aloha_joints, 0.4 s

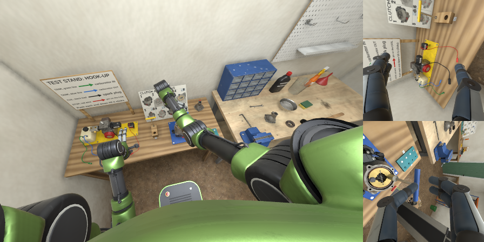R joints -20 39 59 -9 -108 134, 597 -134 1138, -35 -72 -60, -26 -54 80, 21, tips 0 -20 145, 12 19 146, -12 19 146. L joints 4 -18 136 0 -108 0, 447 248 1147, 76 5 -64, -64 -5 -76, 126, tips 0 75 145, 12 -74 147, -12 -74 147. Torso joints 842. Base. Head -12 58. Camera 103 -13 1833, 51 -11 -85, -21 -98 0
[0.075, -0.314, 2.381, 0.002, -1.892, -0.005, 1.00, 0.000, 0.075, 0.145, 0.012, -0.074, 0.147, -0.012, -0.074, 0.147, -0.348, 0.686, 1.029, -0.162, -1.878, 2.334, 0.17, 0.000, -0.020, 0.145, 0.012, 0.019, 0.146, -0.012, 0.019, 0.146, 0.842, 0.000, 0.000, 0.000, -0.208, 1.014]

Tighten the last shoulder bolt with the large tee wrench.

[0.073, -0.312, 2.379, 0.001, -1.893, -0.004, 1.00, 0.000, 0.075, 0.145, 0.012, -0.074, 0.147, -0.012, -0.074, 0.147, -0.466, 0.299, 1.654, -0.255, -1.923, 1.397, 0.17, 0.000, -0.020, 0.145, 0.012, 0.019, 0.146, -0.012, 0.019, 0.147, 0.842, 0.000, 0.000, 0.000, -0.208, 1.014]
